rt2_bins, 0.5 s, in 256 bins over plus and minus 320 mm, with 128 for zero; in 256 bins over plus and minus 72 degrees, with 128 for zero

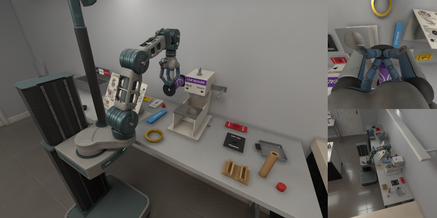R 233 476 317, 0 -1 -100, -67 74 -1, 14, tips 0 -17 156, 17 0 156, 0 16 156, -16 0 156. Base. Camera 636 -287 647, -43 74 -52, 86 51 2

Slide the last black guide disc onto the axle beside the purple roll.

0 126 132 128 128 128 131 254 128 128 128 128 128 128 128 128 128 128 128 128 128 128 128
